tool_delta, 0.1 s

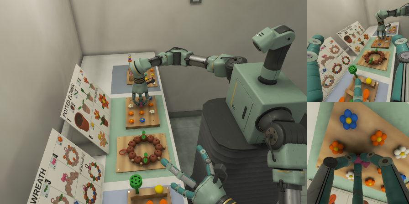R -85 831 1012, 0 100 1, 9 1 -100, 10, tips 0 -12 146, 12 7 146, -12 7 146. L 72 577 402, -59 7 80, 77 -23 59, 142, tips 0 82 147, 71 -41 147, -71 -41 147. Base. Camera 871, -1 63 77, 100 1 0

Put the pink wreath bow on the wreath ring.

R500500480500500500490t500506497i492495496m508495496 L500500500500500500500 B500500500
